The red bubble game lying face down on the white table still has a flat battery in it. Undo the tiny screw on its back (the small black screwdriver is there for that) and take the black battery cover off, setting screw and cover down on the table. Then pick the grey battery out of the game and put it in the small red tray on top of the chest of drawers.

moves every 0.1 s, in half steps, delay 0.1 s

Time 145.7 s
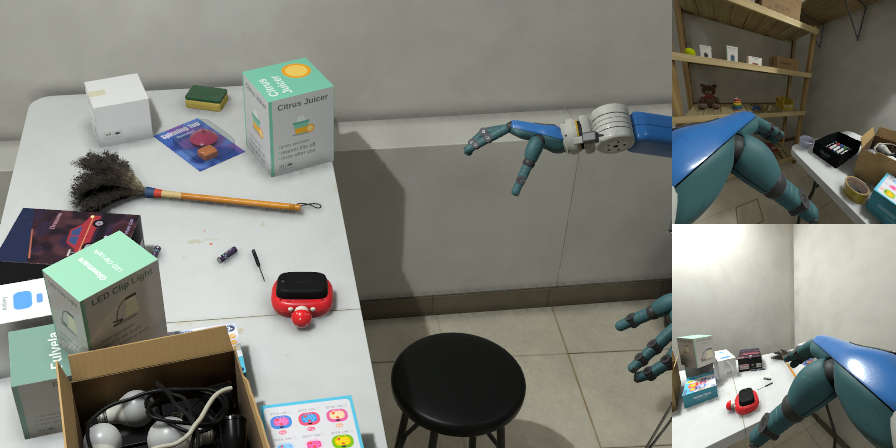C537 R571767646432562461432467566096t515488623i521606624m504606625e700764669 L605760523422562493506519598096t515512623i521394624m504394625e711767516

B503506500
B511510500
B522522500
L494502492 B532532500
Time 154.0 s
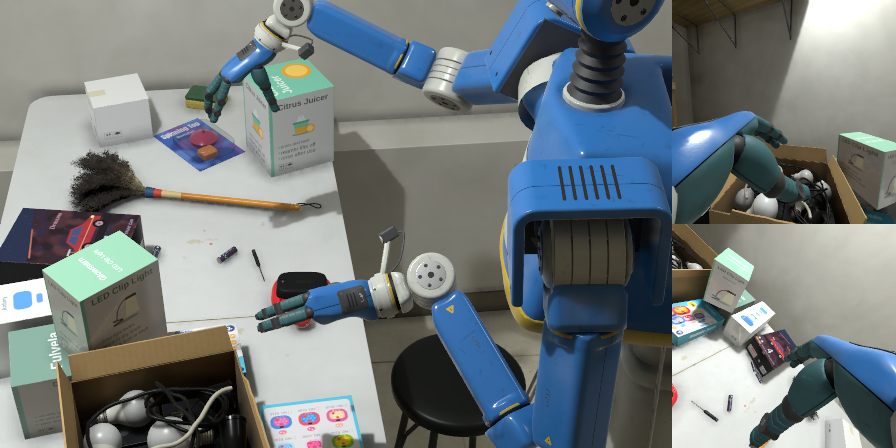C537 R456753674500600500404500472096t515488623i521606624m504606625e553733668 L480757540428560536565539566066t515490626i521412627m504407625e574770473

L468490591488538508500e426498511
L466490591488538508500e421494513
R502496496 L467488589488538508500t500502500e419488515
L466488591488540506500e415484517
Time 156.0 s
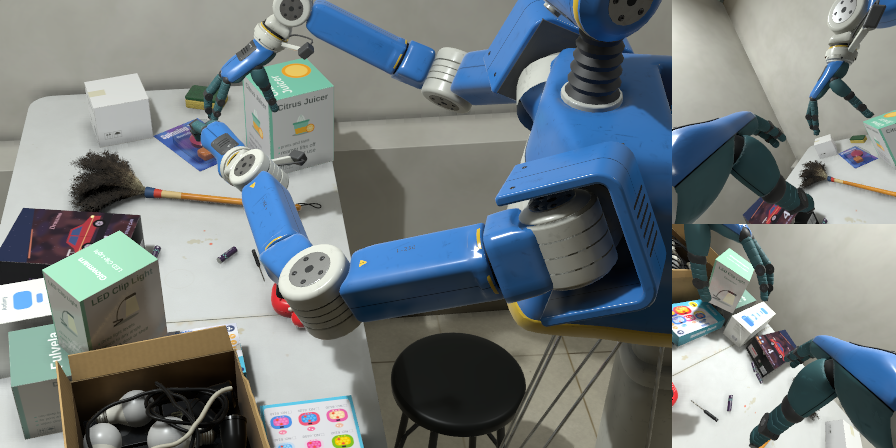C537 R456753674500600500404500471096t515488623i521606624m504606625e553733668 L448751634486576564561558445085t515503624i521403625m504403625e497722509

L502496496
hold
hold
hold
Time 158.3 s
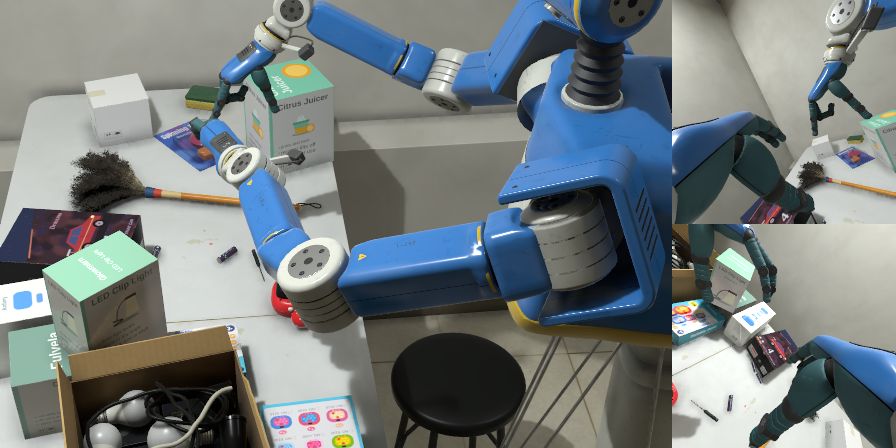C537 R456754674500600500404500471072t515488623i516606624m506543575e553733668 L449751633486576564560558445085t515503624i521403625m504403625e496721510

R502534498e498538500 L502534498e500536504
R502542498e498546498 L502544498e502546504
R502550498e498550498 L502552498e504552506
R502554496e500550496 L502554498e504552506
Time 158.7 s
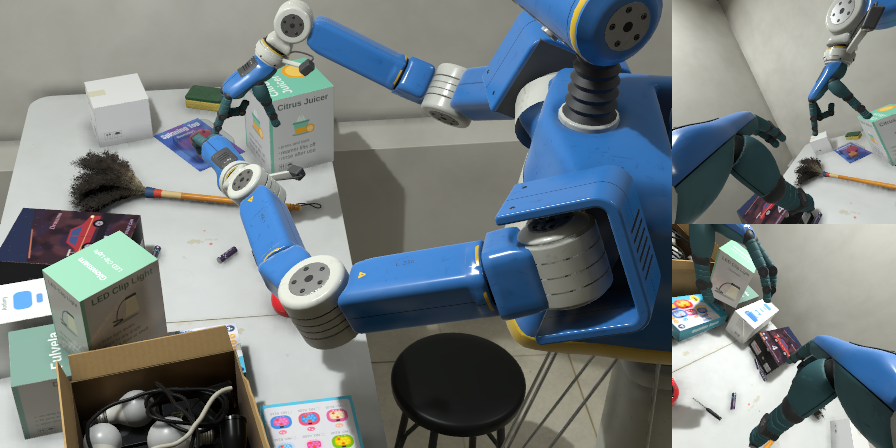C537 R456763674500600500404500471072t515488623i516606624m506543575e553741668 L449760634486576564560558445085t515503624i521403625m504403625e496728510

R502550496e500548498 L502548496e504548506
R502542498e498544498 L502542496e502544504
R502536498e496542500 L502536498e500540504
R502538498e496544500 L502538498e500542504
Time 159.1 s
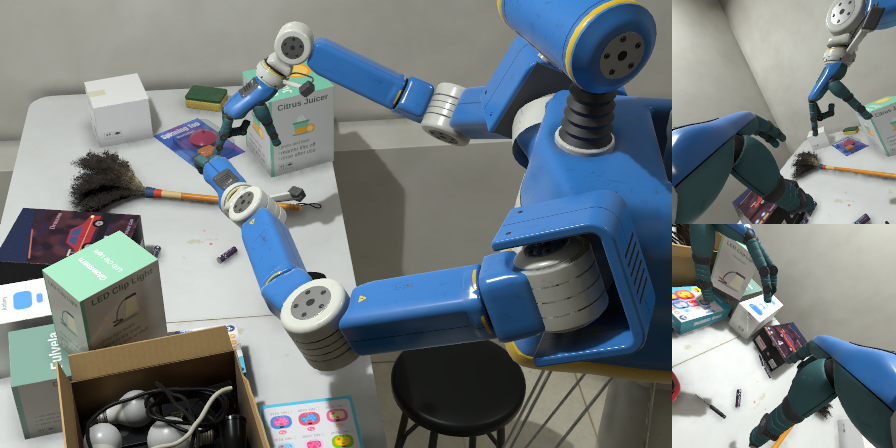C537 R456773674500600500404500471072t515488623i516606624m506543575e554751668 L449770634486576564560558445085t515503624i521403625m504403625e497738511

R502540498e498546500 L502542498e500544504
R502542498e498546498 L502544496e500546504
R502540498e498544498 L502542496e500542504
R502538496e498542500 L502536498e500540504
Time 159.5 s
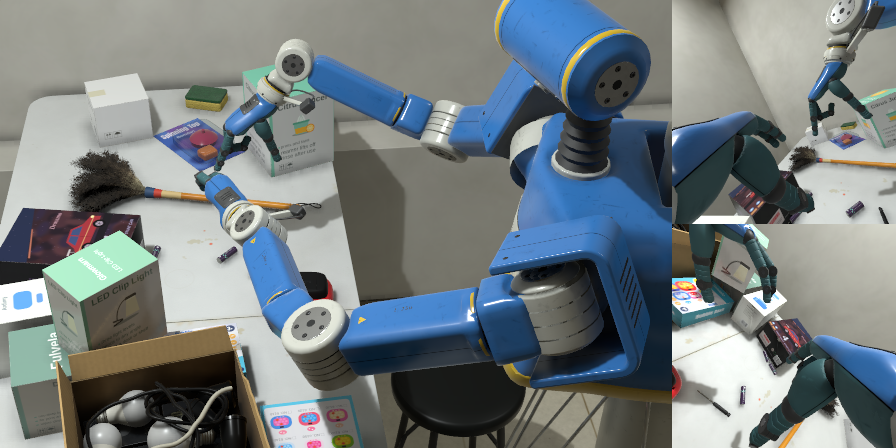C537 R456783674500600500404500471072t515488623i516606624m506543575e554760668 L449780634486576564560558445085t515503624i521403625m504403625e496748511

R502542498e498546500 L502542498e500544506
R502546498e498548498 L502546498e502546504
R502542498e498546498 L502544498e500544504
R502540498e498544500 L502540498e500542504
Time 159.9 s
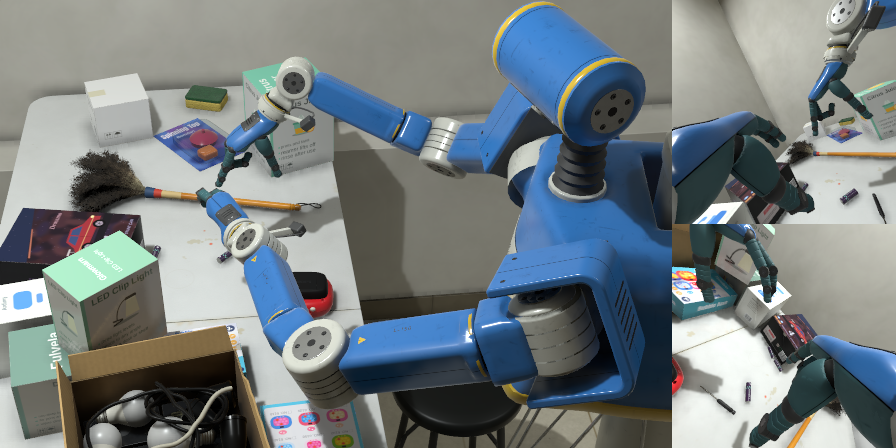C537 R456792674500600500404500471072t515488623i516606624m506543575e554769668 L448789634486576564560558445085t515503624i521403625m504403625e496757511

R502538498e498544500 L504538498e500542504
R502542498e498546498 L504542496e500544504
R502540496e498544498 L502540496e500544504
R502540498e498542500 L500540498e500542504
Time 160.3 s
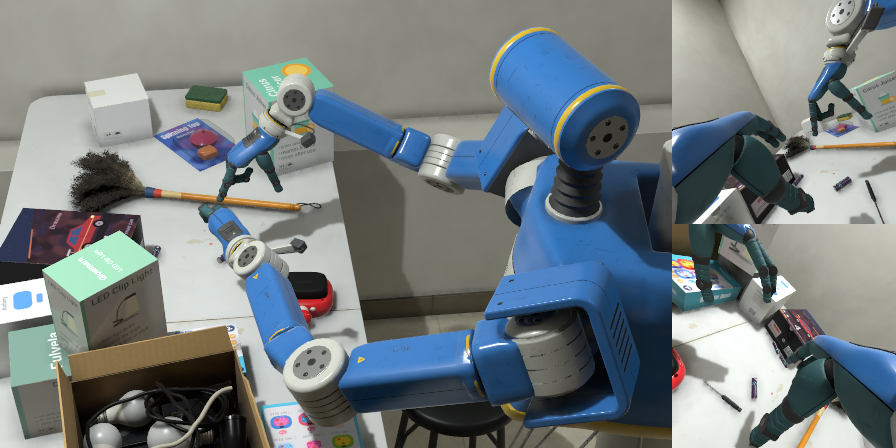C537 R456801674500600500404500471072t515488623i516606624m506543575e554778668 L449798634486576564560558445085t515503624i521403625m504403625e496766511

R502540498e498544500 L502540498e500542504
R502542498e498544500 L502542498e500544504
R502540498e496544498 L502540498e500544504
R502534498e496542500 L502536498e498540504
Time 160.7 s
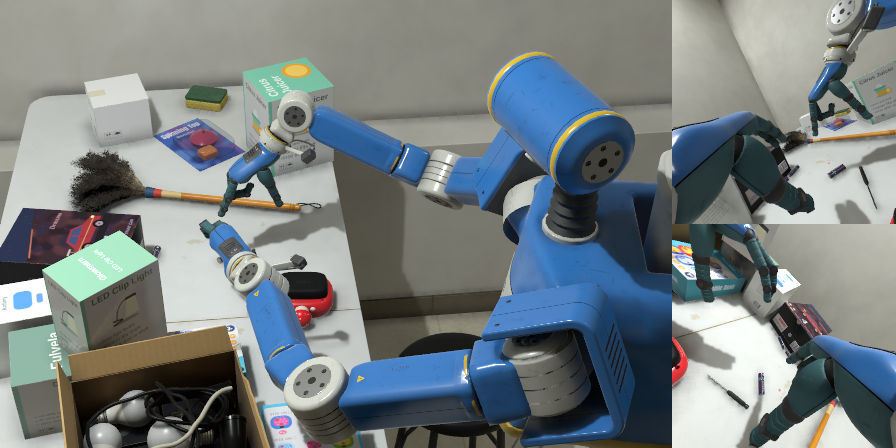C537 R456810674500600500404500471072t515488623i516606624m506543575e554787668 L449807634486576564560558445085t515503624i521403625m504403625e496775511

R502524498e494538500 L502526498e496532502
R502514498e496524500 L502514496e496520502
L502504496e498508504
L502498498e500498504
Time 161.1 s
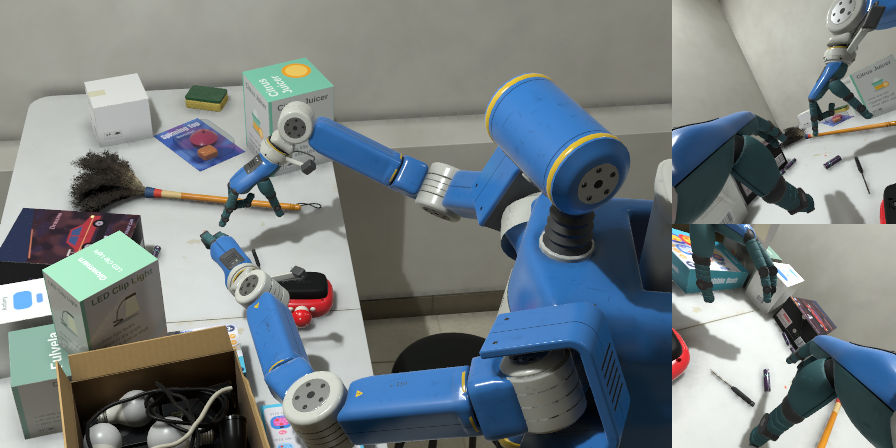C537 R456815674500600500404500471072t515488623i516606624m506543575e553795668 L449812634486576564560558445085t515503624i521403625m504403625e496782510

R502498496
hold
hold
hold
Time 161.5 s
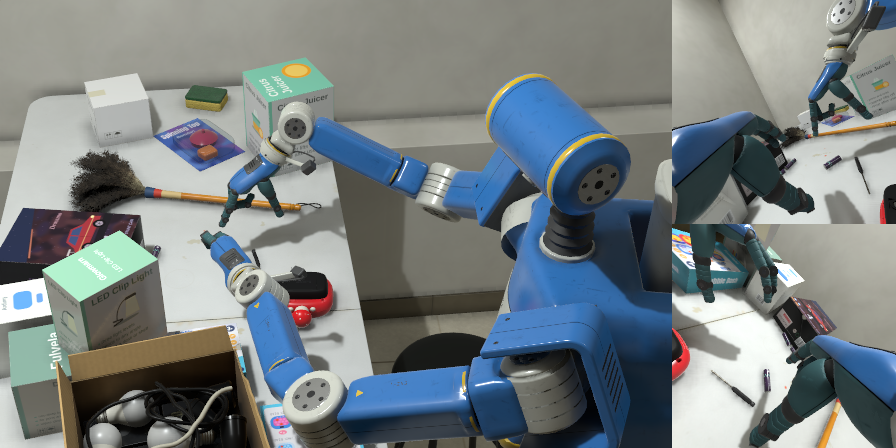C537 R456815674500600500404500471072t515488623i516606624m506543575e553795668 L449812634486576564560558445085t515503624i521403625m504403625e496782510

R502504498t500510501i500490501 L502506498
R502512498t500511501i500489501 L500512498
R502518498t500513501i500487500 L498516500
R502520498t500511496i499487490 L498516502
R502518498t500512490i500486484 L500516502
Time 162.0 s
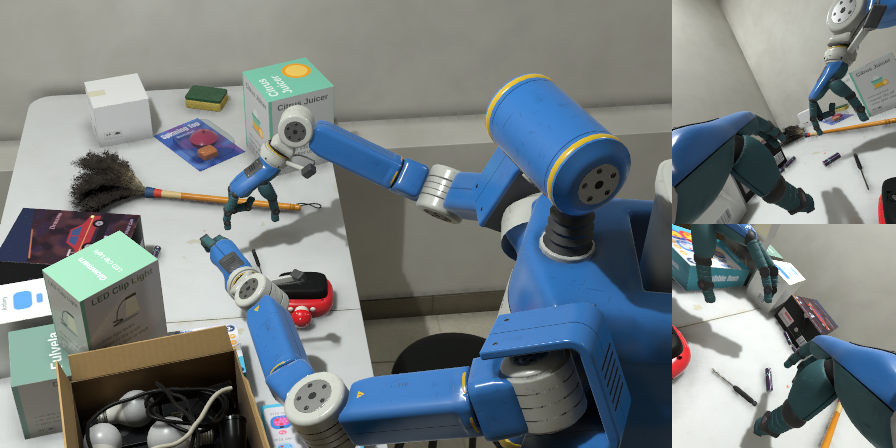C537 R456818674500600500404500471055t515499624i516593625m506543575e554796667 L448815634486576564560558445085t515503624i521403625m504403625e496783511

R502516498t501513483i501489484 L498516500
R502516496i501490491 L498516498
R502518496t500510491i501490497 L498516500
R502518498t500510497i501488500 L498514500
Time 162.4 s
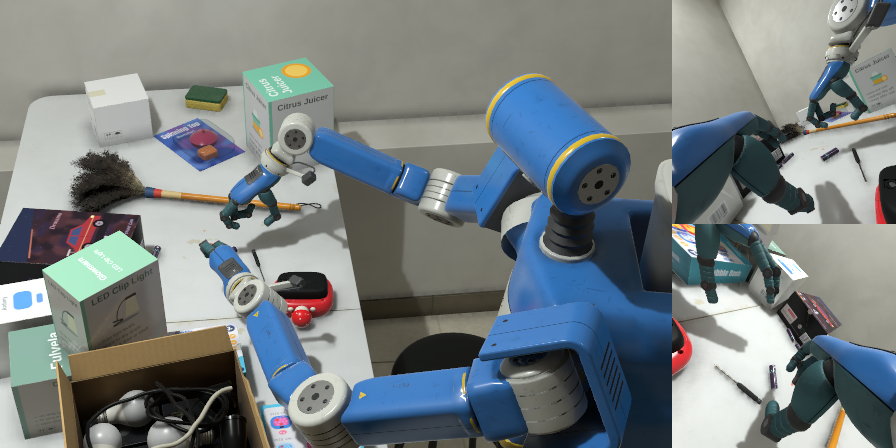C537 R456822674500600500404500471030t517515610i516576608m506543575e555798667 L447819634486576564560558445085t515503624i521403625m504403625e498785513

R502518498t501510499i501495500 L498516500
R502516498t501509499i500495500 L498516500
R502516496t500499499i500498499 L498516500
R502516496t500504498i502490496m500500497 L498516500
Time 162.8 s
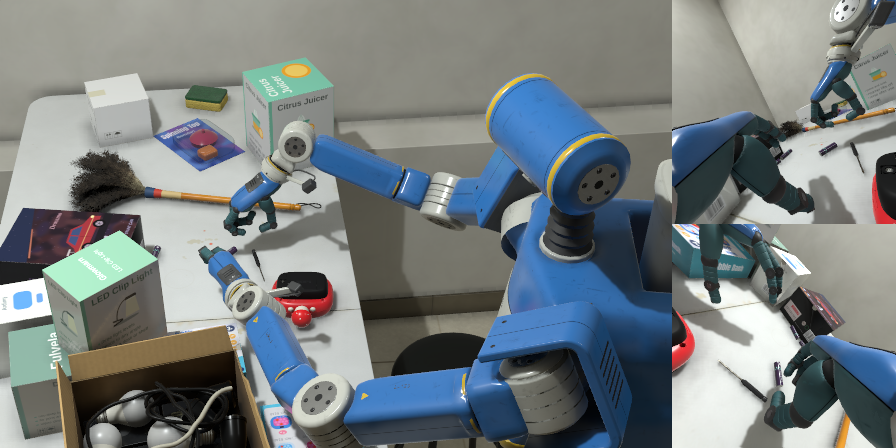C537 R456826674500600500404500471014t517526607i517567608m506543575e555799666 L447822635486576564560558445085t515503624i521403625m504403625e499787515

R502516498t500500501i500499500m500501500 L500516500
R502516498t501502500m500500501 L500514500
R502518498i499501501m500500501 L498514500500498502500
R502518498t501509496i502492496m500500498
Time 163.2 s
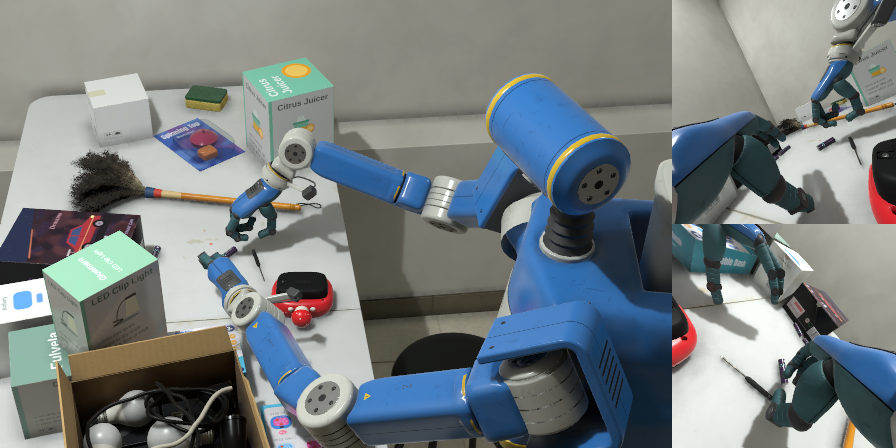C537 R456830674500600500404500471011t517528606i518563607m506544574e556801665 L446826635486576564560558445085t515503624i521403625m504403625e501789516

R502516498t500502500i500501500m499500500
R502508496502502502500m500500501 L500496498500500500500
Ri499505503
R502496498 L502496498
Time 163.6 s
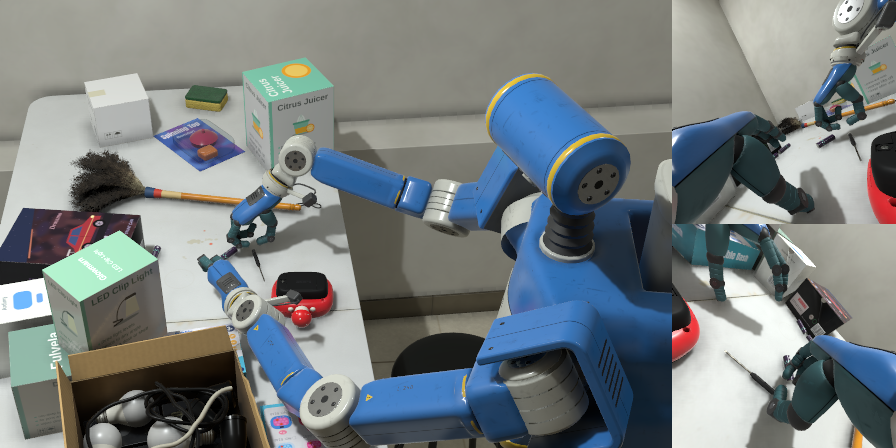C537 R456834674500600500404500472007t518531605i518562607m506543574e557802664 L446828635485576564560558445085t515503624i521403625m504403625e502790517

hold
hold
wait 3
R502494498
hold
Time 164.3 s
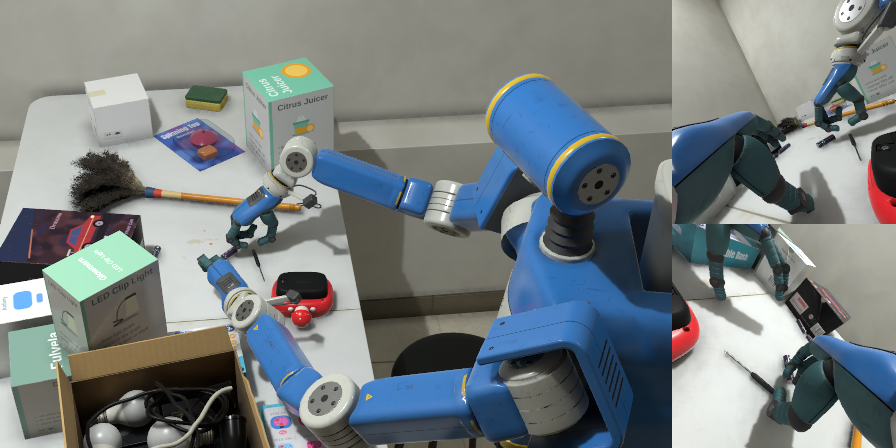C537 R456834674500600500404500472009t518530606i518564608m506543574e557802664 L446828635486576564560558445085t515503624i521403625m504403625e502790518

hold
hold
R504510496
R506524494
R506528496
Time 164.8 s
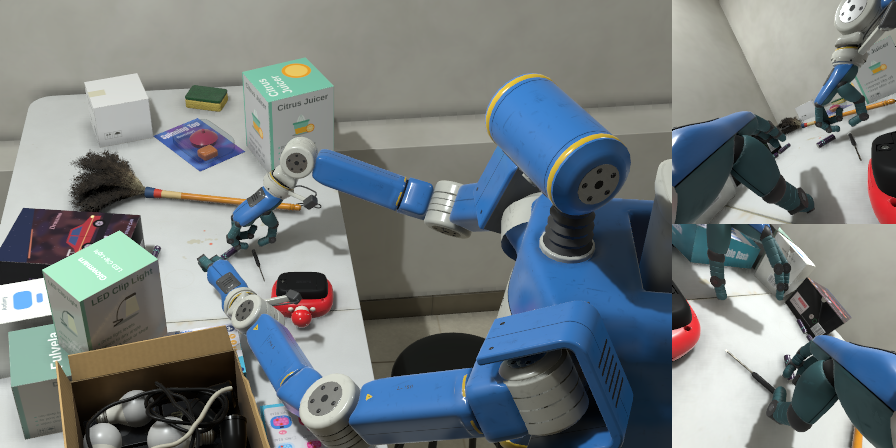C537 R456836674500600500404500472009t518530606i518564608m506543574e557802664 L446828635486576564560558445085t515503624i521403625m504403625e502790518

R504522498
R502516498
R502514496
hold
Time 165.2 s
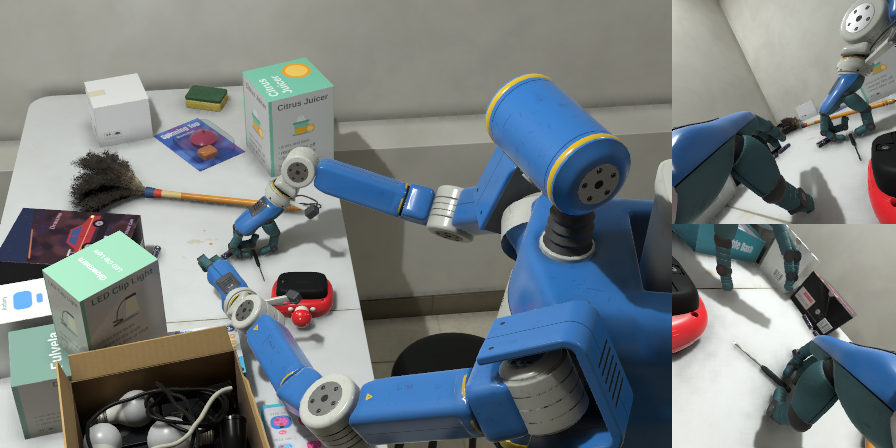C537 R457841673500600500404500472009t518530606i518564608m506543574e558804663 L446828635486576564560558445085t515503624i521403625m504403625e502790518

R502502498
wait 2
Rt500504500i500496500
R502500498
Rt500504500i500496500
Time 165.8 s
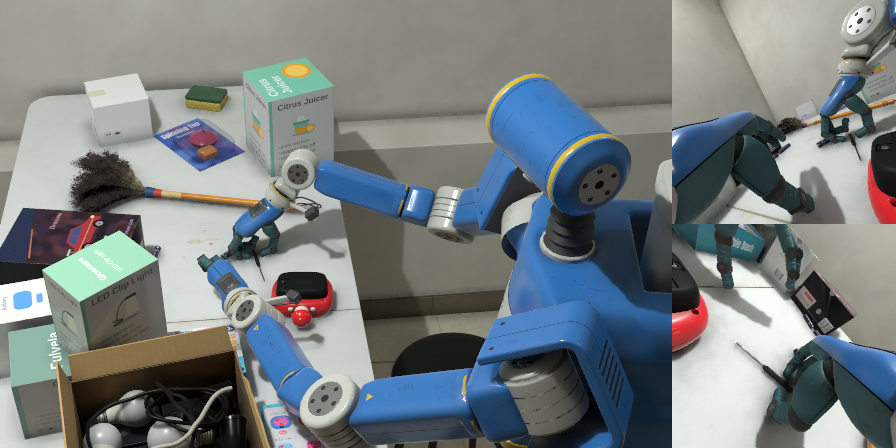C537 R457841673499600500404499472008t518531606i518563607m506543574e558805662 L446828635485576564560558445085t515503624i521403625m504403625e502790518

Ri500496501
Ri500496501
Rt500502500i501496500
Rt500497500i501495500
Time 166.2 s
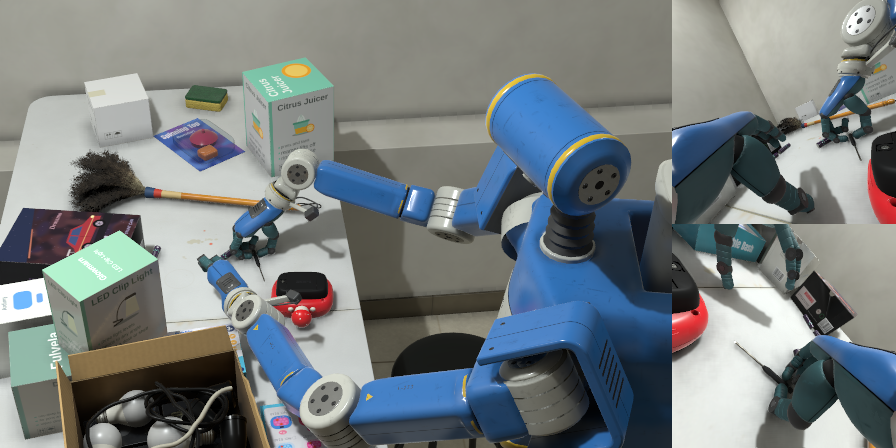C537 R457841673499600500404499472001t518535606i518558608m506543574e558805662 L446828635485576564560558445085t515503624i521403625m504403625e502790518

Ri501495500
Rt500499500i499500500
Rt500503499i500500499m500500498
Rm500500497
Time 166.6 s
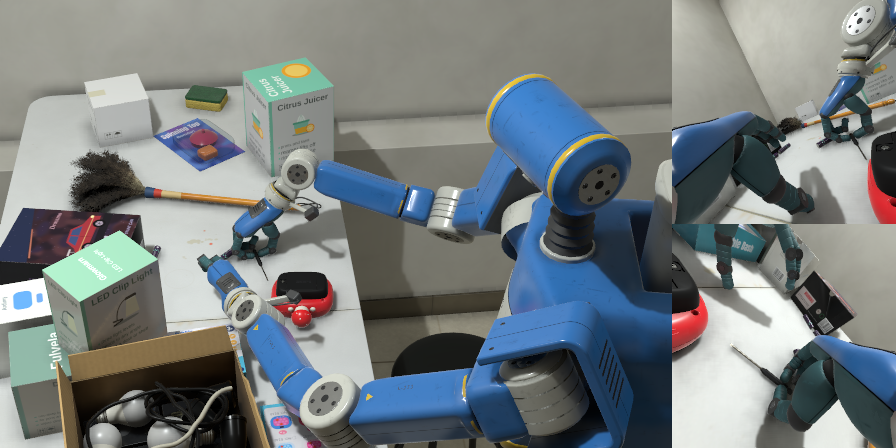C537 R457841673499600500404499472001t518533606i519554607m506543574e558805662 L446828635485576564560558445085t515503624i521403625m504403625e502790518

Rt500503499i500499500m500500497
Rm500500497
Rm500500497
Rt500502500m500500497
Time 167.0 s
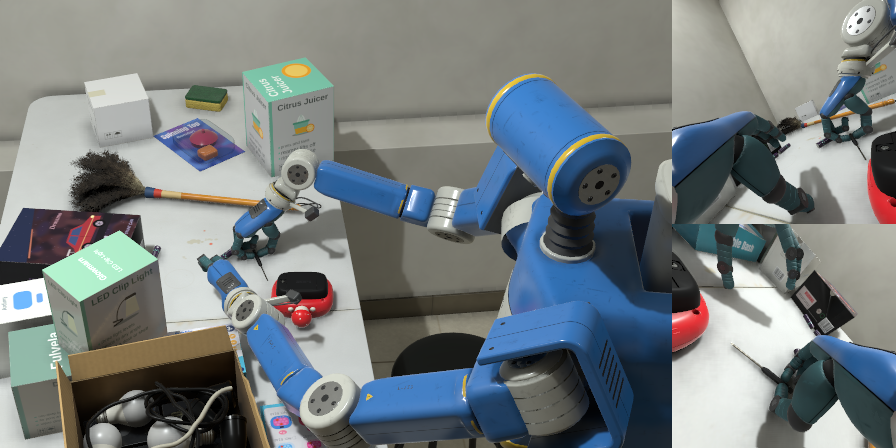C537 R457841673499600500404499472000t518535605i519555607m507543571e558805662 L446828635485576564560558445085t515503624i521403625m504403625e502790518

Ri500498500m500500497
R502492500
R502480500
R502466498504500502500
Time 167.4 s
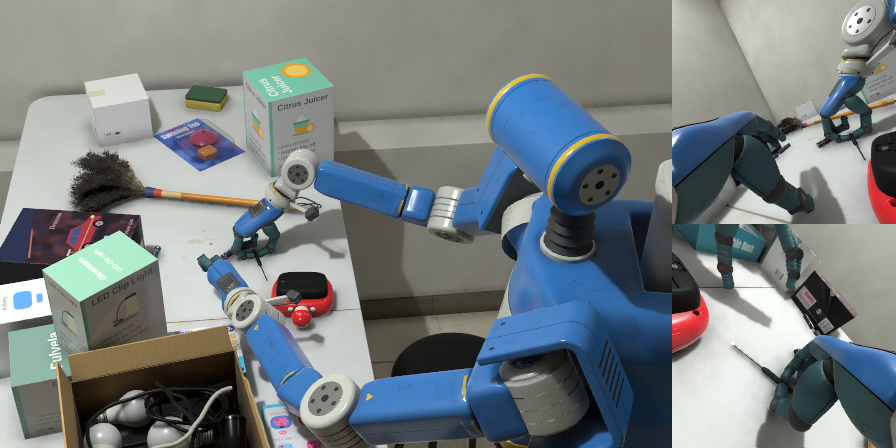C537 R457841673499600500404500472000t517535606i519554607m507544567e558805663 L446828635485576564560558445085t515503624i521403625m504403625e502790518

R504454494512496508500
R510444490520494513500t501503499i501497498m500501499
R514436489525490517500
R515432485529488519500
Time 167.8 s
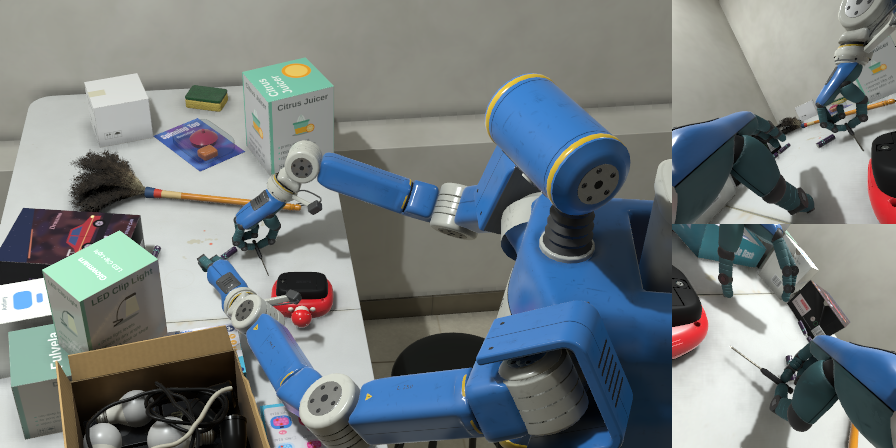C537 R457833673495600507405497470000t518535606i519554608m507544567e561804664 L446828636486576564560558445085t515503624i521403625m504403625e502790518

R515434483529488521500
R515440479531490521500
R517452471531490521500
R517464463531488521500
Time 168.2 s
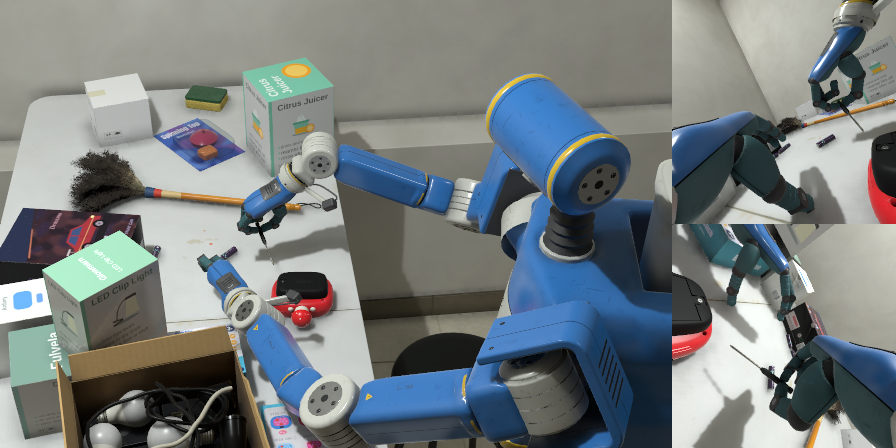C537 R460821671480594527408491461000t518536606i519554607m507545566e568803667 L446828635486576564560558445085t515503624i521403625m504403625e502790518

R518470459529488521500
R518474457531488521500
R518474457531488521500
R518474457529488521500
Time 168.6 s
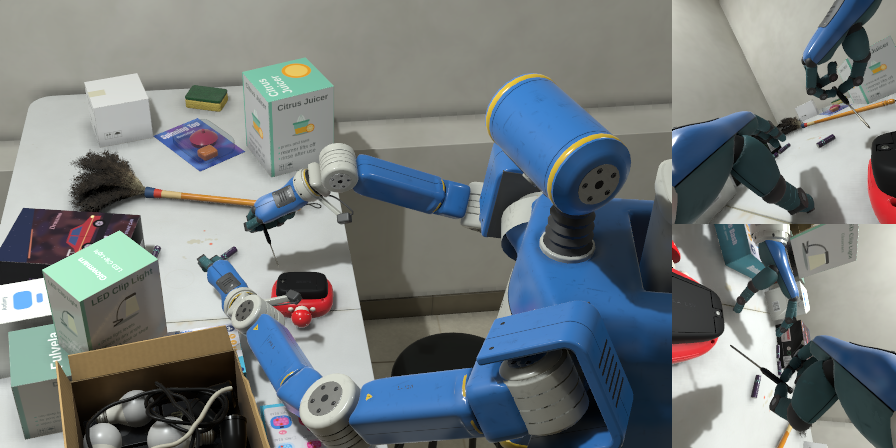C537 R462814664464582544413488452000t518536606i519554607m507545566e576805667 L446828635486576564560558445085t515503624i521403625m504403625e502790518

R518476457529488521500
R518476457531490519500
R518476457531490519500
R518476457531488521500
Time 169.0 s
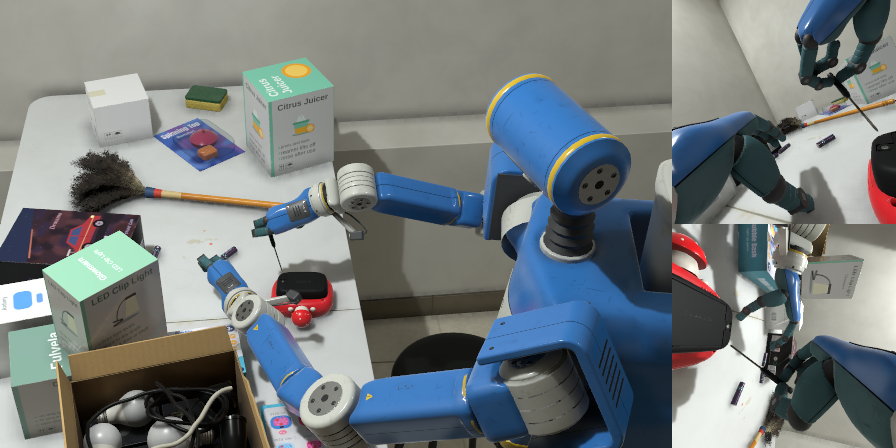C537 R465809656449565557420487442000t518536606i519554607m507545566e582808665 L446828635486576564560558445085t515503624i521403625m504403625e502790518

R518478459529488521500
R518476459529488521500
R518476459531488521500
R518476459531488521500
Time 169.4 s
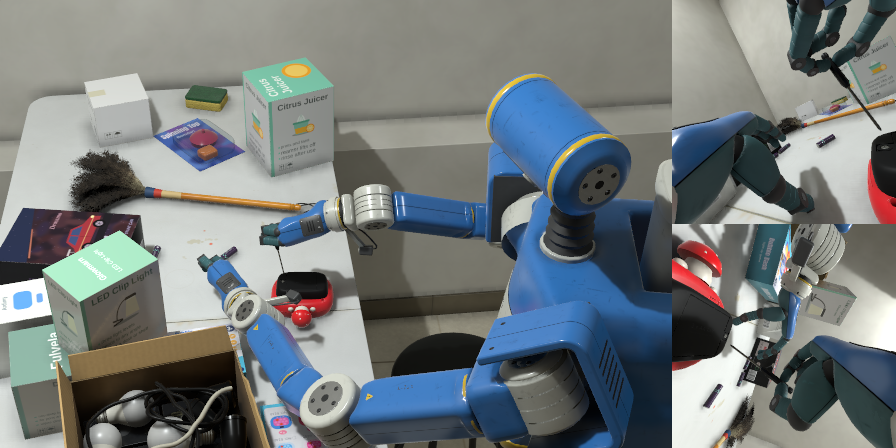C537 R468804648436544563426489433000t518536606i519554607m507545566e587811662 L446828635486576564560558445085t515503624i521403625m504403625e502790518

R518476459531488521500
R515484465531490521500
R513494470529490521500
R509508480527490519500
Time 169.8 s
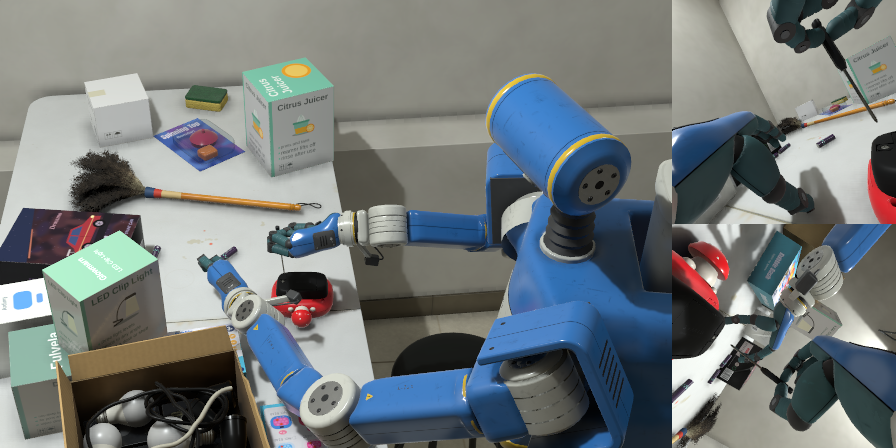C537 R470799640426519565433495426000t518536606i519554607m507545566e593814659 L446828635486576564560558445085t515503624i521403625m504403625e502790518

R504518490521492515500
R502518498516494511500
R502510498
hold
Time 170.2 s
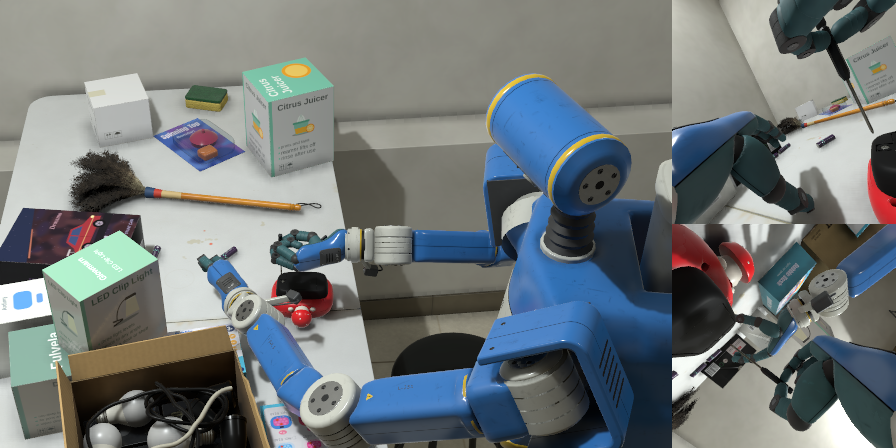C537 R471801637422501562438499422000t518536606i519554607m507545566e599817654 L446828635486576564560558445085t515503624i521403625m504403625e502790518

hold
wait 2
R504500498
R508506496
R508508496
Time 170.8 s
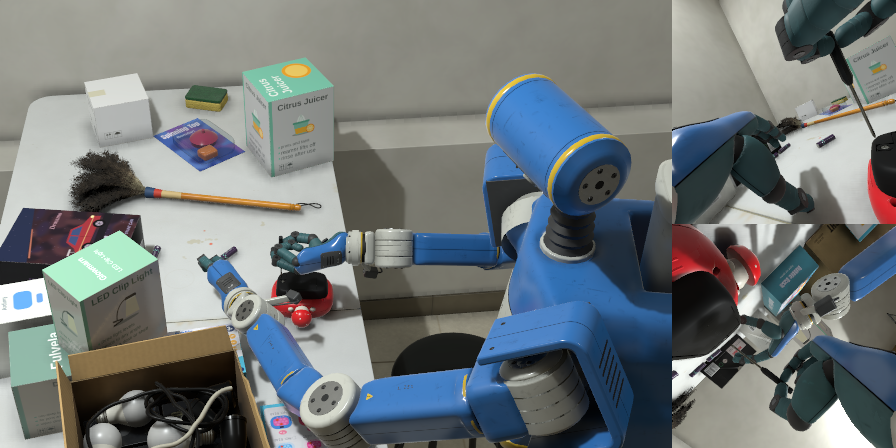C537 R471802637421500562438500421000t518536606i519554607m507545566e600817653 L446828635486576564560558445085t515503624i521403625m504403625e502790518

R504506496
R502506498
R502506498
hold
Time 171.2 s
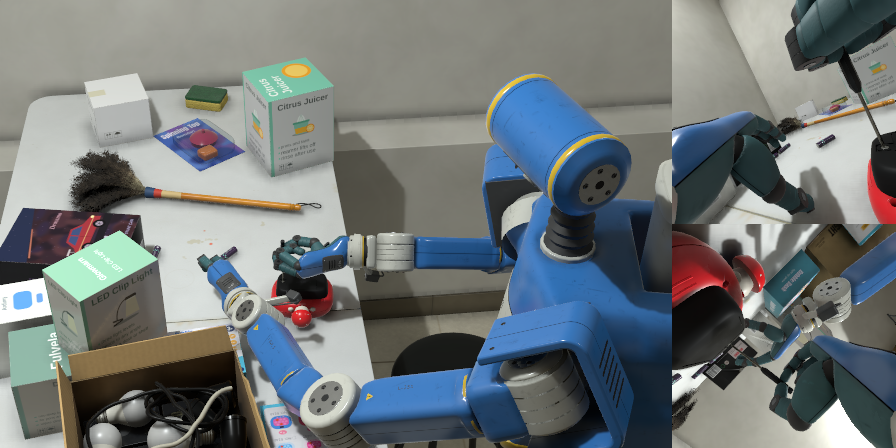C537 R472804637421500562438500421000t518536606i519554607m507545566e601818651 L446828635486576564560558445085t515503624i521403625m504403625e502790518

hold
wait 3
R502502498t500507497i501492495m500499501
R502506498t502515492i503485490
R502506498t503522486i505480484m500500499
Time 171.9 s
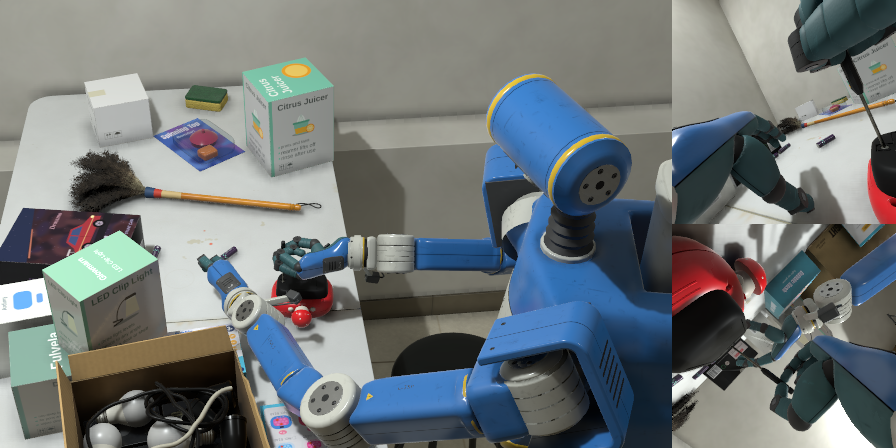C537 R472805637421500562438500421000t517536606i519554607m507544567e602818651 L446828635485576564560558445085t515503624i521403625m504403625e502790518

R500506500500498500500i505480483m500501498
R500504502500484500500t504521487i505479483m500500497
R502504504500470500500m500501498
R504504504500462498500m500501498
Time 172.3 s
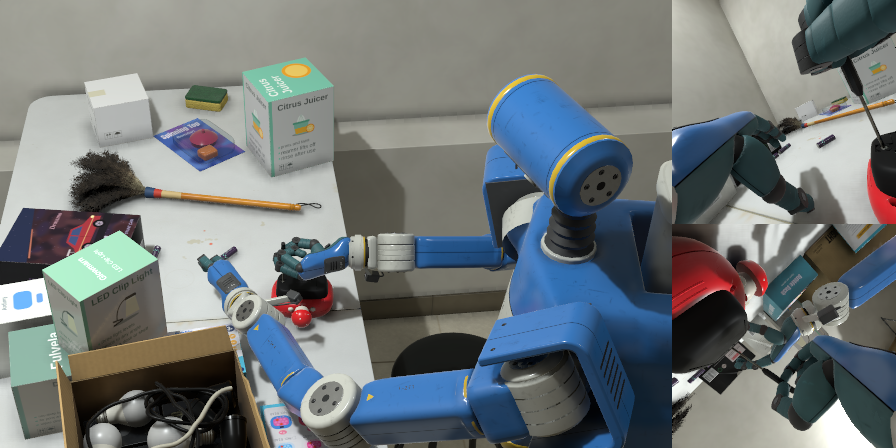C537 R472805636417499556444500417000t517538605i519554608m507544564e602817653 L446827635485576564560558445085t515503624i521403625m504403625e502790518

R504504504500460498500
R504504504500460500500
R504504504500460500500
R504504506500460500500
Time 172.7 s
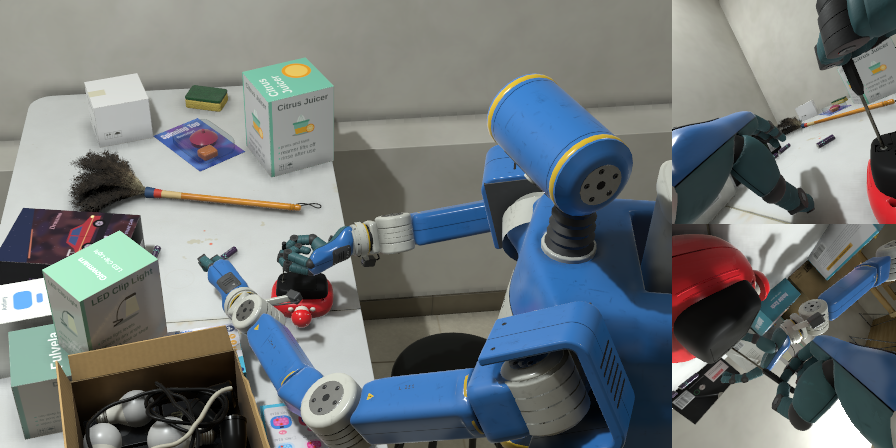C537 R472805636405499531469500405000t516538605i519554608m507545563e604801667 L446827635485576564560558445085t515503624i521403625m504403625e502790518

R502504506500460498500
R502504506500460500500
R502504504500460500500
R502504504500460500500
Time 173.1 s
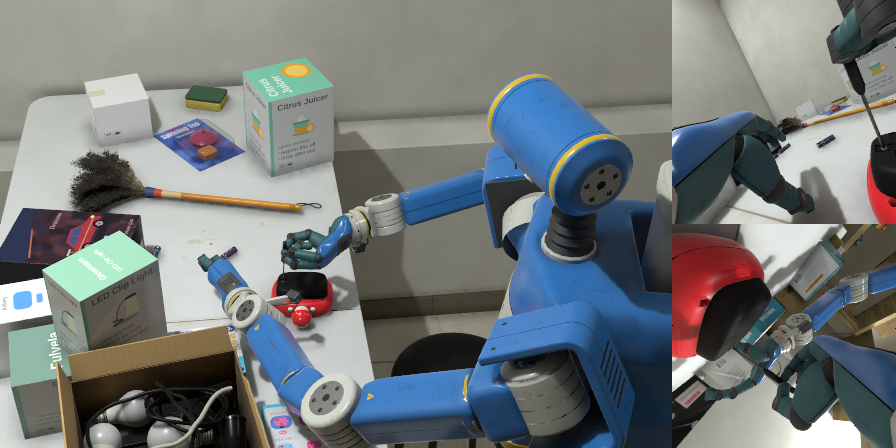C537 R473805636400499504496500400000t516538605i519554608m507545563e600788676 L446827635485576564560558445085t515503624i521403625m504403625e502790518

R500504506500460498500
R500502506500460498500e449464518
R500504506502460500500
R500504506502458500500
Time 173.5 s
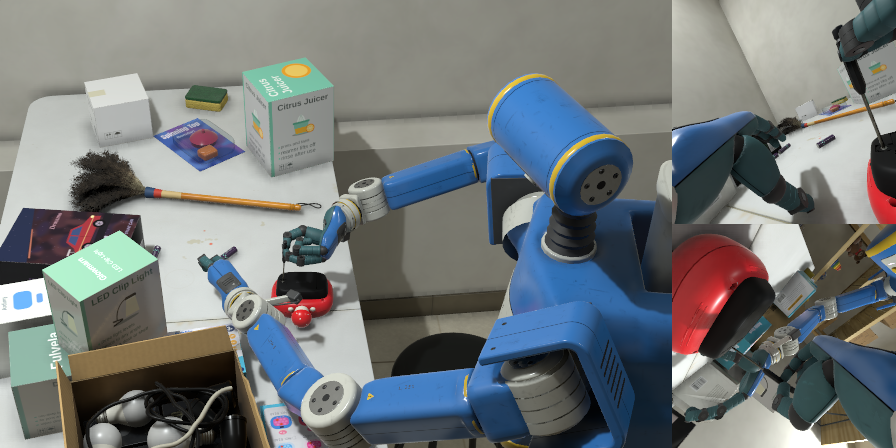C537 R473805636403500477523499403000t516538605i519554608m507545563e592780681 L446827635485576564560558445085t515503624i521403625m504403625e502790518

R500504504500458500500t505520488i505479482
R500504504500460500500
R500504504502460500500
R500504504502460500500
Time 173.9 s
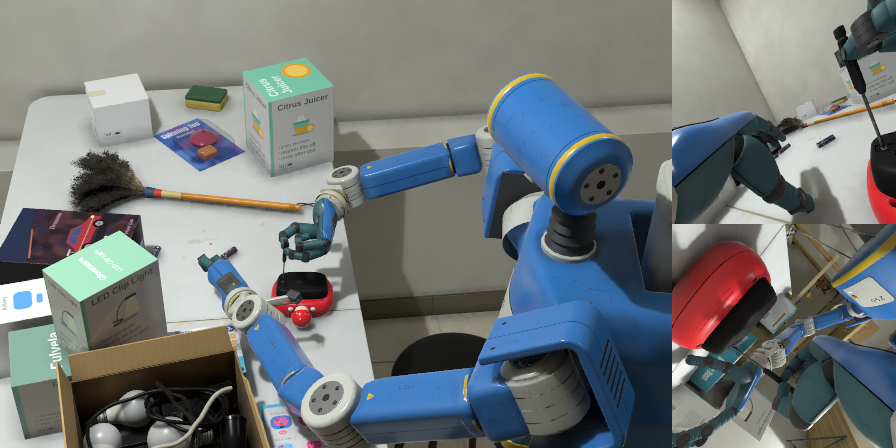C537 R473805636413499451549499413000t516538605i519554608m507545563e581778682 L446827635485576564560558445085t515503624i521403625m504403625e502790518

R500504504502458500500
R498504502500458500500
R498504502500460500500
R498504502502460500500
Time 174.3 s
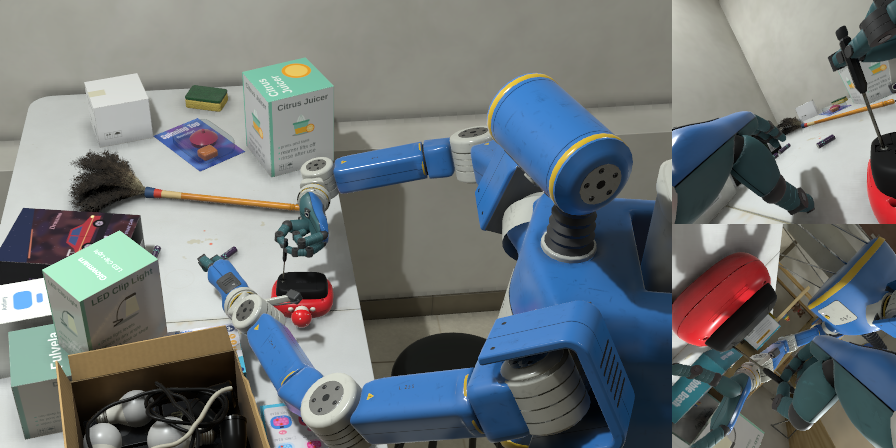C537 R474805636430499429572499430000t516538605i519554608m507545563e568780680 L446827635485576564560558445085t515503624i521403625m504403625e502790518

R498504502502460500500
R496504500500460500500
R496504500500462500500
R498504498502474500500
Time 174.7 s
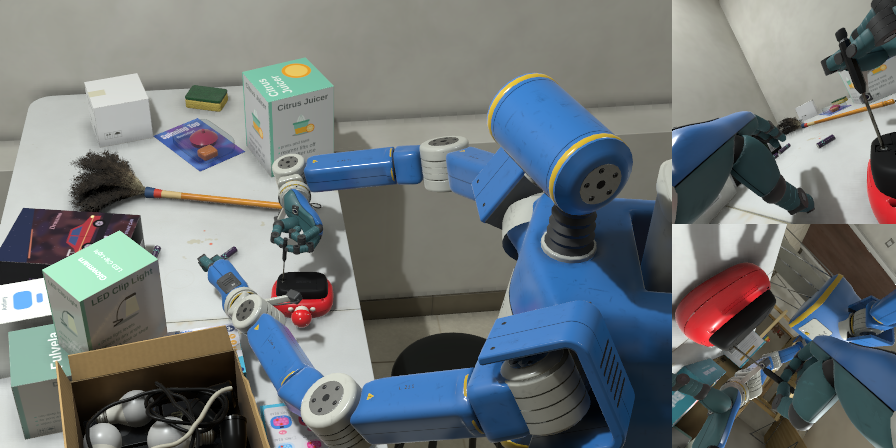C537 R474805636452499412588500452000t516538605i519554608m507545563e553782674 L446827635485576564560558445085t515503624i521403625m504403625e502790518

Rt506520489i506479481
R500504498
hold
hold
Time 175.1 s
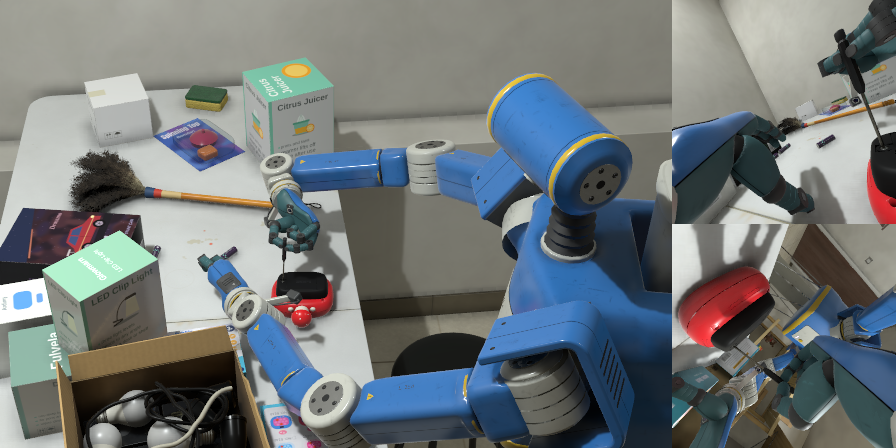C537 R474805636459500409591500459000t516538605i519554608m507545563e546782671 L446827635485576564560558445085t515503624i521403625m504403625e502790518

R500500496
R500498496
R502496498
R502494498
hold
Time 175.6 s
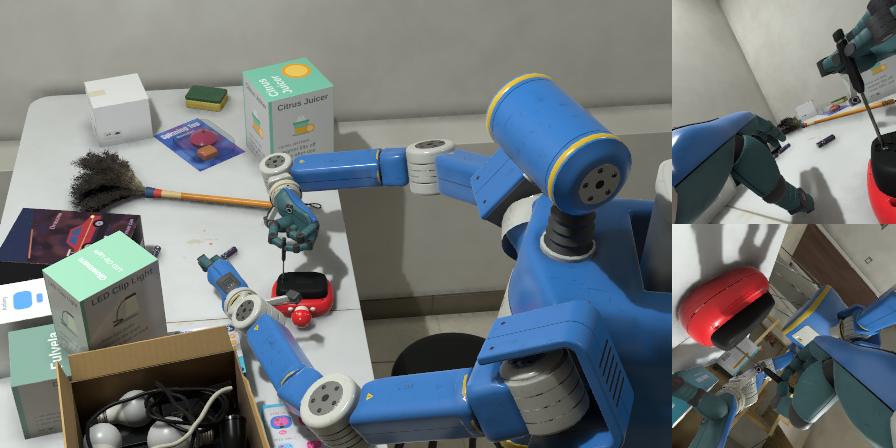C537 R474805636459500409591500459000t517538605i519554608m507545563e546782671 L446828635486576564560558445085t515503624i521403625m504403625e502790518

hold
R502490496t504518490i505480482
R502486496t503514493i504483485m500500499
R502484496500506500500t503510496i504486488
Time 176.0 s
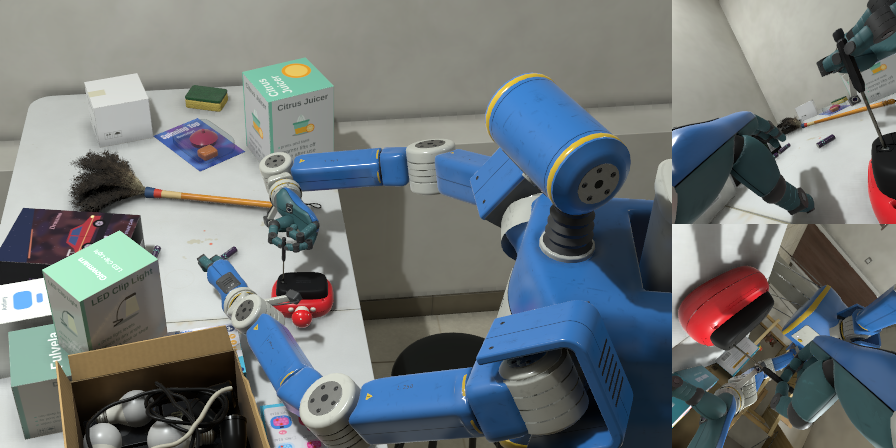C537 R474804636459500409591500459000t518538606i519554608m507545563e546782671 L446828636486576564560558445085t515503624i521403625m504403625e502790518

R504488496498514500500t501506499i502489492
R504492496498534500500t501504499i502491494
R506496496500552498500t500504499i502493495
R506496494500572498500t500504498i501494495
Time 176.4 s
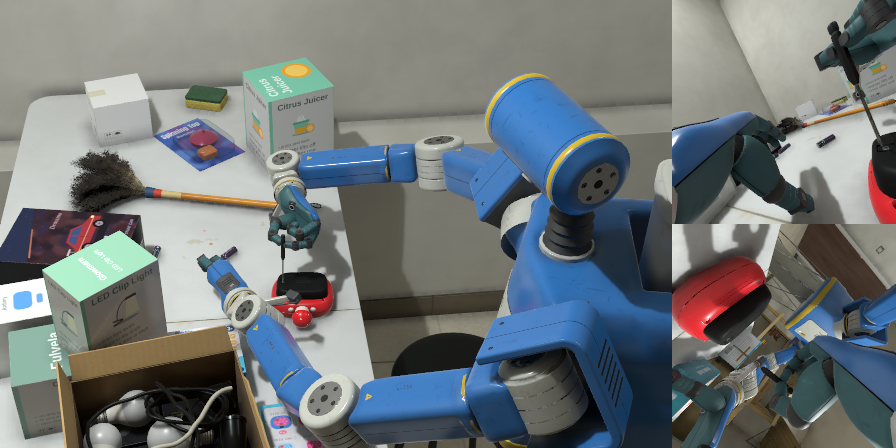C537 R473803636449499414586499449000t519537607i519553608m507545562e553781675 L446828635486576564560558445085t515503624i521403625m504403625e502790518

R506494492498586498500i500495496e647468540
R504494490498594498500t500504498
R502496488500600498500t500503498i501496497m500500501
R500496488500600498500i501496498
